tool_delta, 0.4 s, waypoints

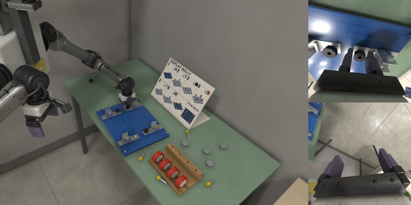R -334 580 573, 0 100 0, -12 0 -99, 94. L -117 1001 1169, 0 100 0, 85 0 53, 35. Base. Camera 1052, 4 63 77, 100 -6 0

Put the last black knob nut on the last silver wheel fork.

R500500500 L502500485500500498509 B500500500
